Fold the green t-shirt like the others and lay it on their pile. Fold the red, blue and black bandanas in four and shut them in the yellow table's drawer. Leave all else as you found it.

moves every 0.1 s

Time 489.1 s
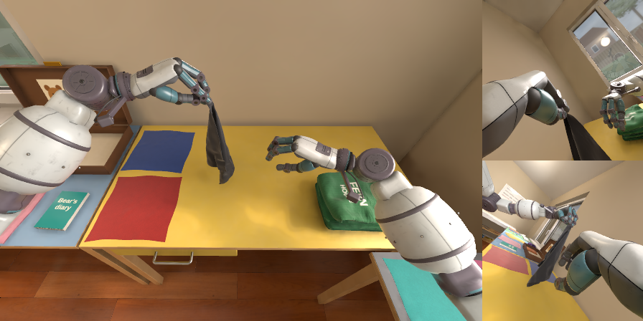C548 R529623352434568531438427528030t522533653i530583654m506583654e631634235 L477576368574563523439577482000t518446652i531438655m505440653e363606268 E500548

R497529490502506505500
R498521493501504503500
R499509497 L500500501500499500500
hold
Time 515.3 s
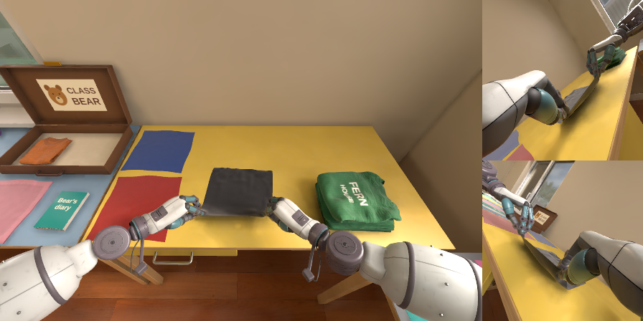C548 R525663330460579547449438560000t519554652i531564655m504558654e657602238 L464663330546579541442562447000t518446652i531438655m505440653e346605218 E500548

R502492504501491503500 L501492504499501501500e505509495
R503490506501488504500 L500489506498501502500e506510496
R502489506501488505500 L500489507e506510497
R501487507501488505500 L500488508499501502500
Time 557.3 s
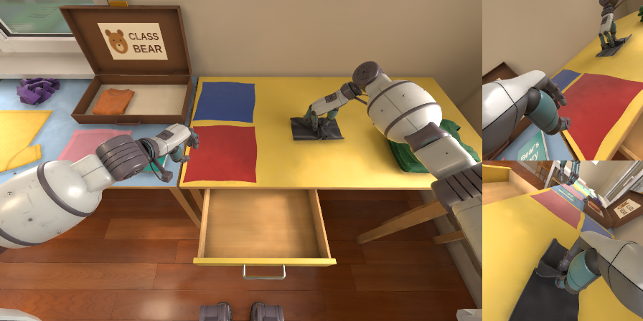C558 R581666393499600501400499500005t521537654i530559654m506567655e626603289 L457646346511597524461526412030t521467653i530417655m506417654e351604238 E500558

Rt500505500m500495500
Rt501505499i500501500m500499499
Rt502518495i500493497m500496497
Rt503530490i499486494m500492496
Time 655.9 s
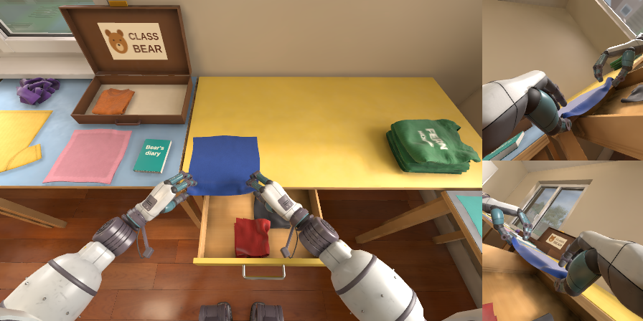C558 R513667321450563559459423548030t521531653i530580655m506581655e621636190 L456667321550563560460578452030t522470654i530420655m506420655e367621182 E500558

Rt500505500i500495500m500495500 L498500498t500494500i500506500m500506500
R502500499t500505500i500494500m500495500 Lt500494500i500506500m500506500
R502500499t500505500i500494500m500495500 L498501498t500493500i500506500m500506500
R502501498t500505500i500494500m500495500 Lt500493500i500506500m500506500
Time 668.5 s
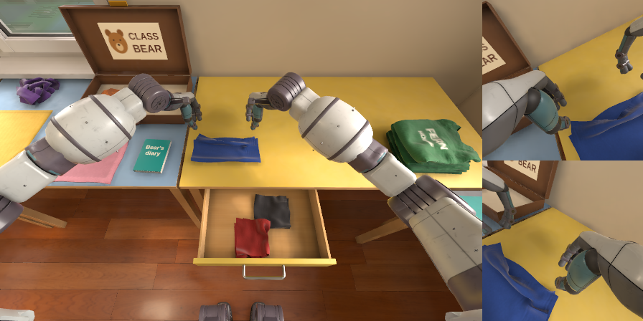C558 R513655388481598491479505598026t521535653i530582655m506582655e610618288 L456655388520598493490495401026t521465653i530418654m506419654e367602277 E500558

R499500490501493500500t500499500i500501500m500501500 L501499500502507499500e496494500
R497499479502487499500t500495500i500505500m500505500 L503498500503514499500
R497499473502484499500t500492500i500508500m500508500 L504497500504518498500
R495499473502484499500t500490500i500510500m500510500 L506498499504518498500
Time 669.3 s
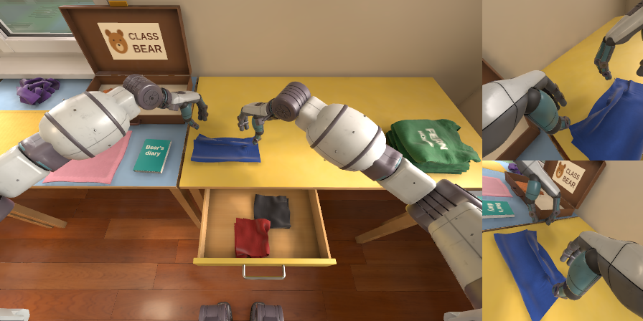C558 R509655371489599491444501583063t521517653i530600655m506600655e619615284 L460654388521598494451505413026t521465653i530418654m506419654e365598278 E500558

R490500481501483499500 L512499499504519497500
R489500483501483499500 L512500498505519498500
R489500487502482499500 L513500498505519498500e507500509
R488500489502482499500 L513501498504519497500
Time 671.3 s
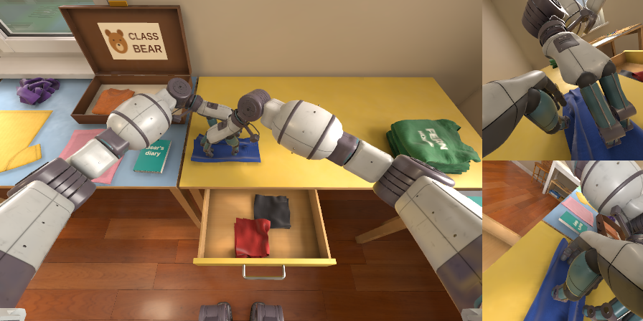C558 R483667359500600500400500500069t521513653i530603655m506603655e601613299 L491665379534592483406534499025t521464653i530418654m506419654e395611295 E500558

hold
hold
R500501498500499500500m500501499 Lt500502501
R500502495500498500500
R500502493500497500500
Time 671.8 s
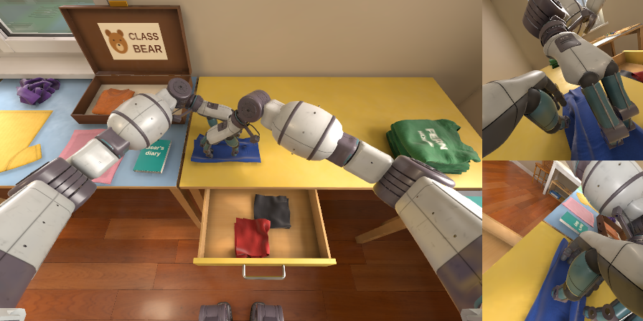C558 R483667358500600500400500499070t521513653i530603655m506603654e602613299 L491665379534593483406534500025t521464653i530418654m506419654e395611295 E500558

R501501493
R501501493499498500500 Lt500503500
R500501493499497500500i500501500
R499501493 Lt500504500
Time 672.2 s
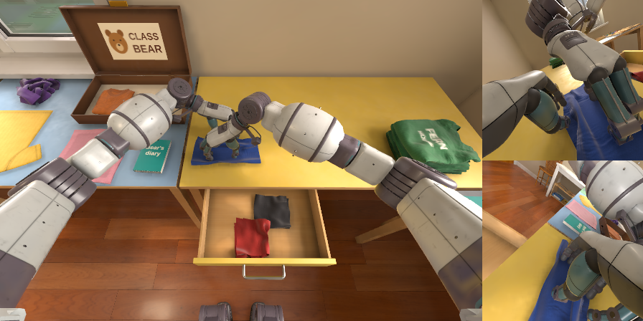C558 R483667355500600500400500495070t520513653i530603655m506604654e602613298 L491665379534593483406534500025t522464653i530418654m506419654e395611295 E500558

R499501493500498499500t501500500 Lt500504501
R500501494500498500500
R501501496
Ri501500500
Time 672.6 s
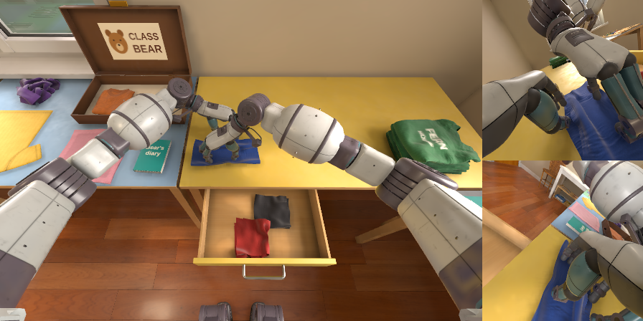C558 R483667352500600500400500493070t521513653i529603655m506604654e603613298 L491665379534593483406534500025t522465653i530418654m506419654e395611295 E500558

R500501500 Lt499504501
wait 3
Ri500501500 Lt499505501
R501494500t501500500 L496493501500500502500
R501481500 L492475503500500506500
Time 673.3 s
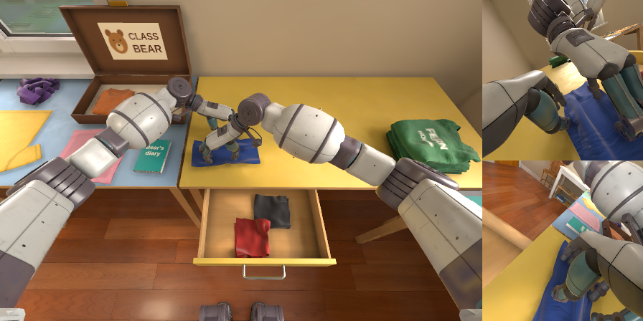C558 R483665352500600500400500493070t522513653i530604655m506604654e603613297 L490664378532593483405532500029t521468654i530418654m506419654e395611295 E500558

R502475501 L481464504501499508500t500502500e479475506
R503479501 L469467502502499508500t500498499e472474501
R504490501500501499500i500499500 L457478499503499507500t500497499e469479494
R503494501 L454484499503500506500e471483490
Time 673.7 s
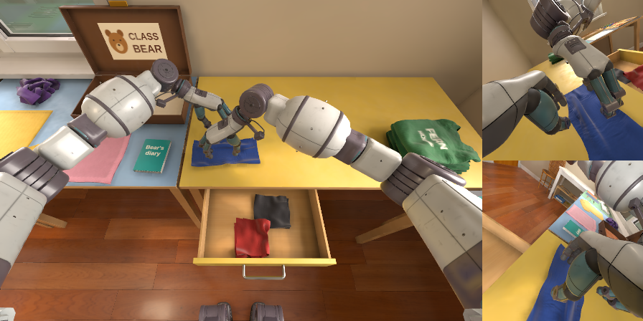C558 R485658353500600500400500494070t522513653i530603655m506604654e605610299 L477652379522597487402522500028t521467653i530418654m506419654e385602295 E500558

R503495502500501500500 L453487500502500506500e473483490
R505496503 L453490500502499507500t500499500e474483490
R506497503 L455491493503499507500
R507496505500501500500 L459491482504500506500
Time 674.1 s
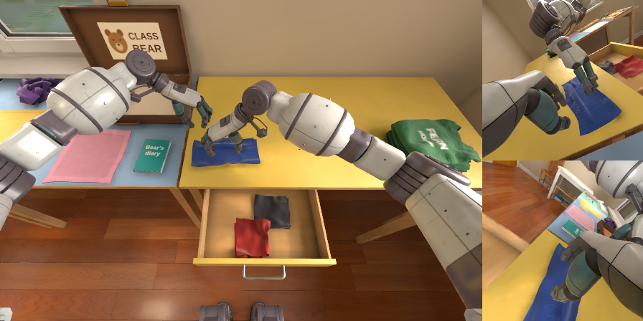C558 R487656354500600500400500494070t522513653i530603655m506604654e606609299 L458647378513599491401513499027t521466653i530418654m506419654e373595290 E500558

R506497505 L465494469504500505500
R506497505 L471496461504500504500
R506498505 L478497455503500504500e464485462
R505499505500501500500 L483498453503500504500
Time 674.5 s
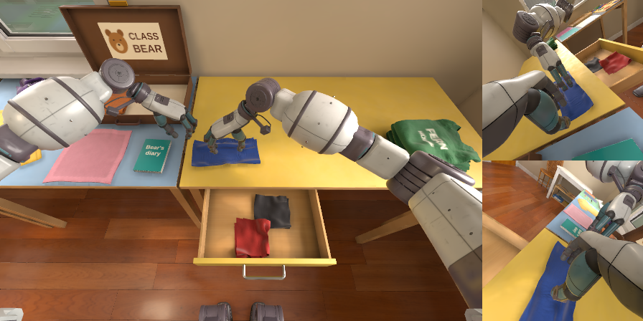C558 R489655356500600500400500495070t522513653i530603655m506604654e608608299 L447646362507600497400507500026t521466653i530418654m506419654e359590276 E500558

R504499506 L488498452503500503500
R502501505 L493500450502500503500
R501500505 L499502450501500502500
R499500505500501500500 L505504450500500502500
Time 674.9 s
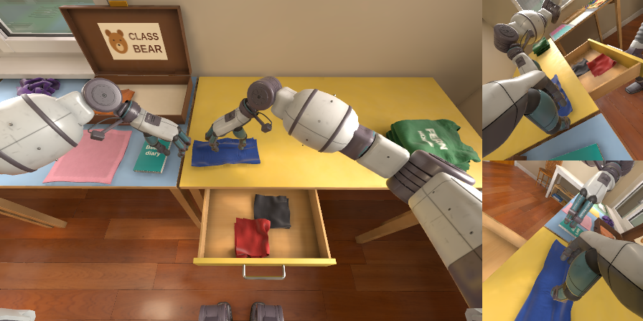C558 R490655358500600500400500496070t522513653i530603655m506604654e607608299 L444646342503600501400503499026t521466653i530418654m506419654e347584261 E500558

R499500505 L510507452e485488476
R498500505 L514509454
R498500505 L518512456499500500500
R497500504 L521513456499500501500
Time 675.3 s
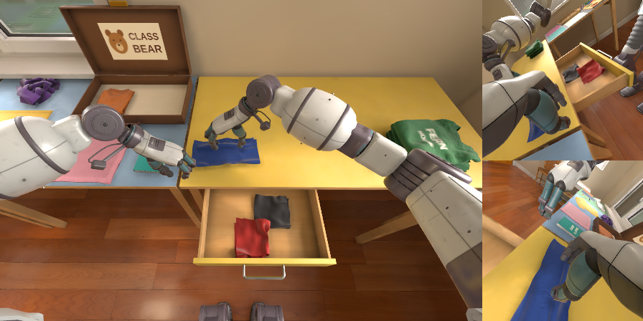C558 R489655360500600500400500497070t522513653i530603655m506604654e606608300 L450650324501600500400501499026t521466653i530418654m506419654e343581252 E500558

R497500504500501500500 L522514458
R497500503 L524515459
R497500503e499497504 L528515462500500500500
R498500502 L533515465500500501500
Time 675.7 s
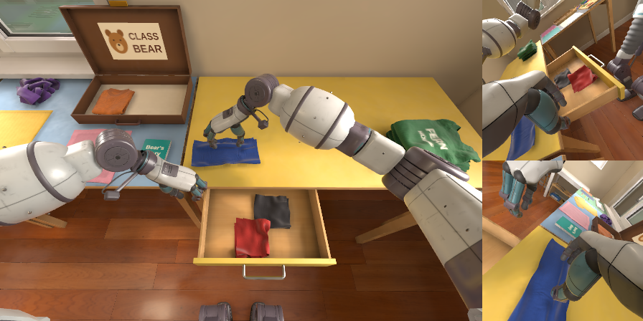C558 R488655361500600500400500498070t522513653i530603655m506604654e605607301 L461656308500600500400500499026t521466653i530418654m506419654e342583248 E500558

R498500502 L537514469
R499500501500501500500 L539513473
R499500501 L541513476e519529511
R499500501 L542513478
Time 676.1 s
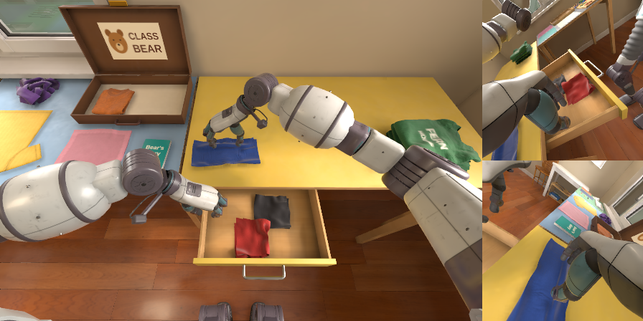C558 R487655362500600500400500499070t522513653i530603655m506604654e605607302 L477661297499600500400499499026t521466653i530418654m506419654e348594251 E500558

L542514481
R499500501 L543516481500500501500
R499500501 L542519483
R499500501500500501500 L540525485
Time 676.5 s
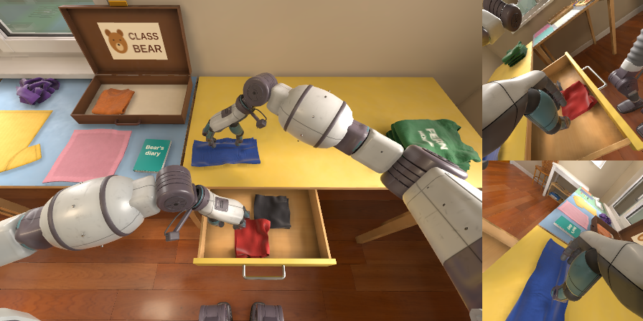C558 R487655362500600500400500499070t522513653i530603655m506604654e604607302 L494668289498600500400498499026t521466653i530418654m506419654e360609255 E500558

R499500501 L534531488
L528538490
L520536493
R499501500 L513529496
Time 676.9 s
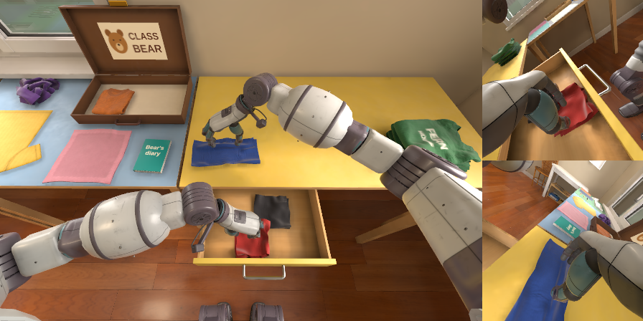C558 R487655362499600500400499499070t522513653i530603655m506604654e604607302 L504682286498600500400498499026t521466653i530418654m506419654e371622255 E500558

L507517499
L502508500
hold
hold
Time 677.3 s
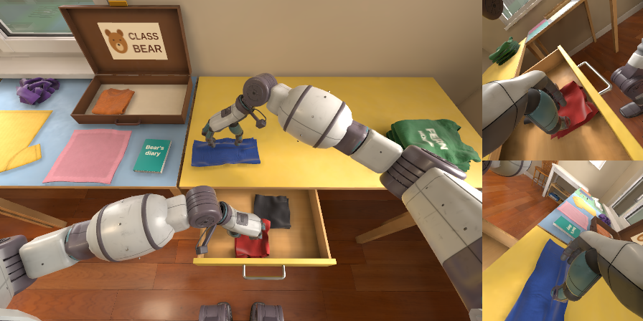C558 R486655362499600500400499499070t522513653i530603655m506604654e604607302 L506685286498600500400498499026t521466653i530418654m506419654e373624254 E500558

hold
L500505500
L500510500
L500513500
L500513500
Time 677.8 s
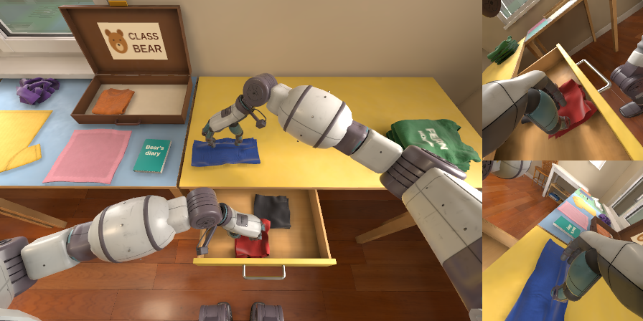C558 R486655362499600500400499499070t522513653i530603655m506604654e604607302 L505688286498600500400498499026t521466653i530418654m506419654e373624253 E500558

L500512500
L500512500
L500510501
L499511501
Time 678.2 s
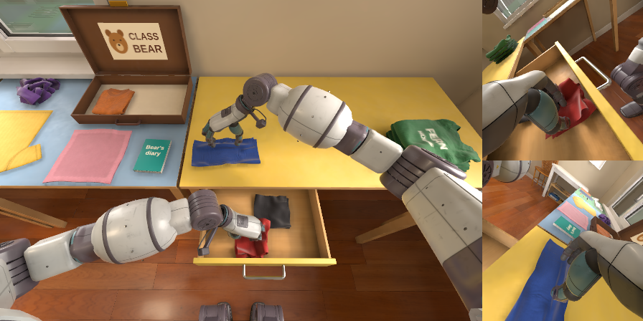C558 R486655363499600500400499499070t522513653i530603655m506604654e604607302 L506691286499600500400499499026t521466653i529420654m506420654e374625253 E500558

hold
Lt501498500i501499501m500498501
hold
Li501498501
Lt500497500m500497501
hold
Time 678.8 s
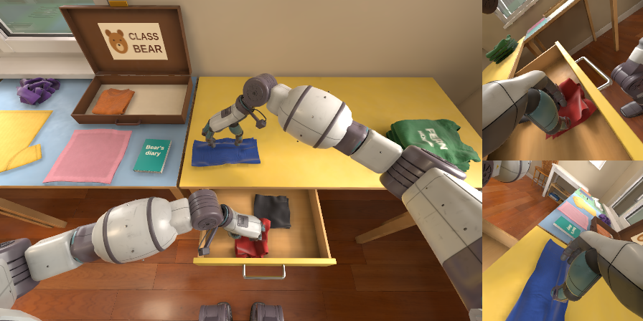C558 R486655362499600500400499499070t522513653i530603655m506604654e604607302 L506691286499600500400499499026t522467653i530420654m506419654e374625253 E500558

L495511501i500497502
L489511501t500496500
L484511502i500497501
L480512503
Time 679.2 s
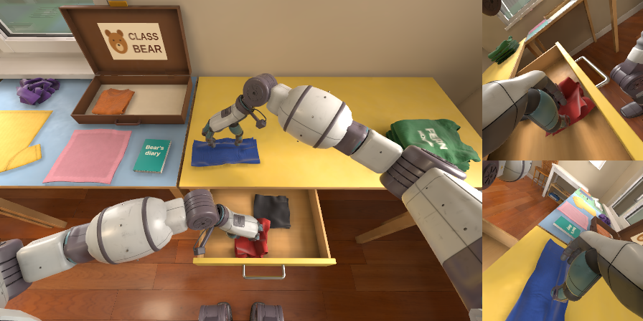C558 R486655362499600500400499499070t522513653i530603655m506604654e604607302 L503691286500600500400500499026t522462653i530414656m506417655e371623252 E500558

L479512504t499501500i500503500m500501500
L479512503i499505500
R500500501 L479512503t499504500i499506499m500502499
L478512503i499508498
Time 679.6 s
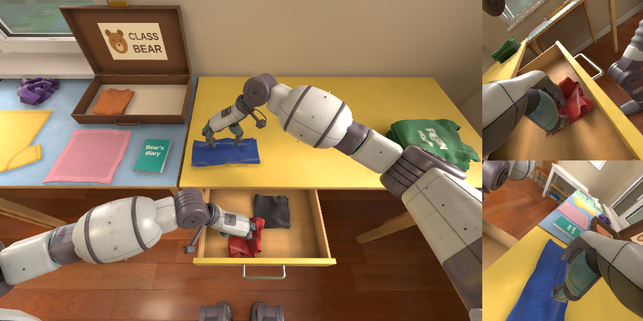C558 R486655362499600500400499499070t522513653i530603655m506604654e604607302 L497691287502600500400502499025t521462653i529414656m506418654e366619250 E500558

L479512503t500505500i500508498
L479511503t500505501i500508499
L481511503t500506501
L484511503t501500500i500503499
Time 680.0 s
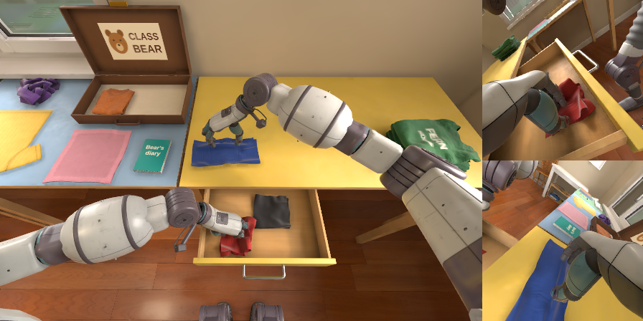C558 R486655363499600500400499499070t522513653i530603655m506604654e604607302 L491691288501600500400501499024t521464653i529420654m506419654e362615249 E500558

L489511502t501494499i500504499m500502500
Lt501491498i500505498m500503499
Li500505499
Li500503500
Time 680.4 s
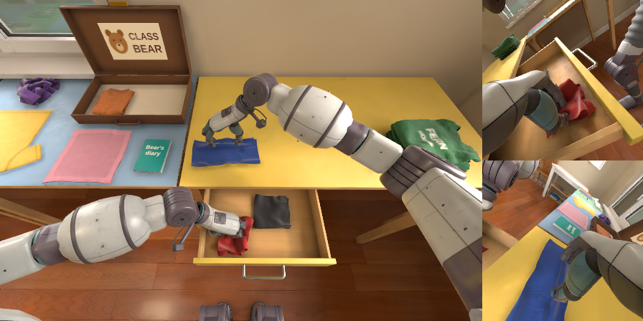C558 R486655362499600500400499499070t522513653i530603655m506604654e604607302 L489692288500600500400500499014t522456651i529422653m506422653e361614249 E500558

Lt500499500i500501500
Lt500502501i500500501m500499501
L496507500t500504501i500499501
L496495500t500505501i500498501
